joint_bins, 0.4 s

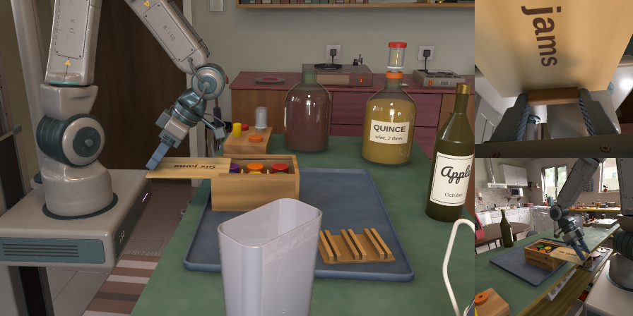R joints -54 7 -47 140 9 72 0, 228 49 103, -58 -1 -81, 1 -100 0, 54. Torso joints 415. Camera 478 -916 466, -6 94 -35, 100 6 -1

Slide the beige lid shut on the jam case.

121 137 116 120 133 131 118 102 128
